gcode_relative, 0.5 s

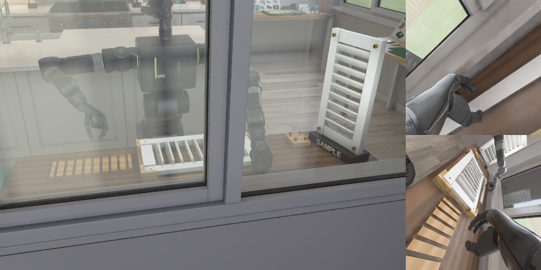R 457 -382 942, 41 -10 -91, 23 97 0, 23, tips 15 28 125, 24 65 125, 6 66 126, -10 40 66, -22 39 59. L 732 212 827, 2 -1 -100, -99 10 -2, 50, tips 15 -18 124, 24 -83 126, 6 -82 125, -10 -40 66, -21 -39 59. Base. Camera 1936 -357 1653, -86 25 -45, 27 96 1

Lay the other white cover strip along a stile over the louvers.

T1 G91 G1 X0.1 Y-0.3 Z-0.1 A0.0 B0.0 C0.0 S23.1
T2 G91 G1 X1.7 Y-1.8 Z-5.2 A0.5 B0.9 C0.2 S53.4
T2 M100 (thumb) 0.0 10.5 0.6
T2 M100 (index) 0.0 -0.2 0.1
T2 M100 (middle) -0.1 -0.9 0.8
T2 M100 (ring) 0.0 0.0 1.9
T2 M100 (little) -0.9 0.0 1.7
